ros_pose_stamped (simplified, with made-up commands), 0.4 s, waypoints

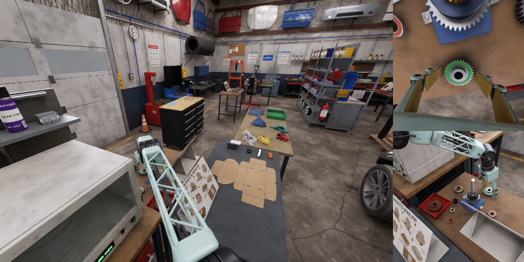R 931 -720 28, 18 -7 -98, 38 92 0, 114. Camera 16 126 989, 36 -83 -43, -92 -40 0
pose: {position: {x: 0.9309, y: -0.7195, z: 0.0278}, orientation: {x: 0.194, y: 0.976, z: -0.018, w: 0.097}}
gripper: {position: 0.1139}

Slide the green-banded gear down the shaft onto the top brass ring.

pose: {position: {x: 0.9310, y: -0.7206, z: 0.0270}, orientation: {x: 0.194, y: 0.976, z: -0.018, w: 0.098}}
gripper: {position: 0.0799}
